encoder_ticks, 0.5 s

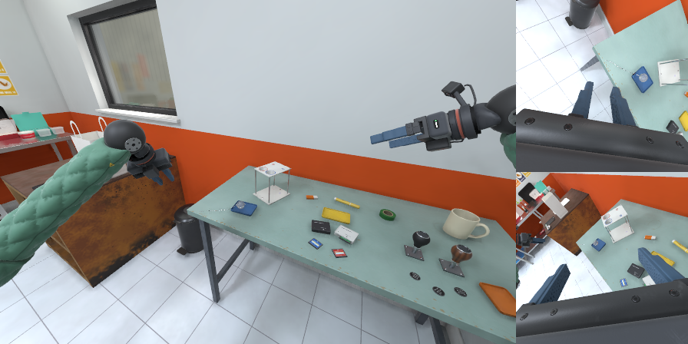R joints -6 67 55 136 -85 80 29, 500 -488 1225, 79 37 -48, 27 -92 -27, 110. L joints 64 34 -44 114 -120 102 63, 787 112 1059, 46 -22 -86, 0 -97 25, 29. Torso joints 578. Camera 147 -30 1369, 86 -26 -44, -29 -96 0
1981,2806,2675,3601,1077,2953,2379,110,2781,2436,1552,3347,679,3204,2766,29,578

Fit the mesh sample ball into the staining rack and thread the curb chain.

1982,2807,2675,3602,1078,2952,2380,110,2848,2368,1377,3211,681,3188,3171,29,579
